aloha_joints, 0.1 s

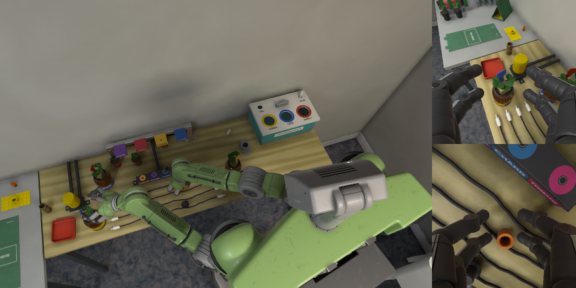R joints -42 41 14 23 21 -82 128, 534 196 25, 14 8 -99, 47 -88 0, 36, tips 19 -26 146, 18 26 146, -18 26 146, -18 -25 147. L joints 29 -27 75 66 136 75 -86, 524 546 281, 48 66 -57, 81 -59 0, 57, tips 18 37 147, 18 -37 147, -18 -37 147, -18 37 147. Torso joints 781. Base. Camera -3 323 1446, 40 -25 -88, -49 -87 2
[0.512, -0.464, 1.317, 1.143, 2.382, 1.311, -1.498, 0.45, 0.018, 0.037, 0.147, 0.018, -0.037, 0.147, -0.018, -0.037, 0.147, -0.018, 0.037, 0.147, -0.732, 0.707, 0.248, 0.408, 0.365, -1.425, 2.233, 0.29, 0.019, -0.026, 0.146, 0.018, 0.026, 0.146, -0.018, 0.026, 0.146, -0.018, -0.025, 0.147, 0.781, 0.000, 0.000, 0.000]

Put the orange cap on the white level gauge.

[0.512, -0.464, 1.317, 1.143, 2.382, 1.312, -1.498, 0.45, 0.018, 0.037, 0.147, 0.018, -0.036, 0.147, -0.018, -0.036, 0.147, -0.018, 0.036, 0.147, -0.732, 0.719, 0.235, 0.403, 0.361, -1.415, 2.230, 0.23, 0.019, -0.022, 0.146, 0.018, 0.021, 0.146, -0.018, 0.021, 0.146, -0.018, -0.019, 0.147, 0.781, 0.000, 0.000, 0.000]
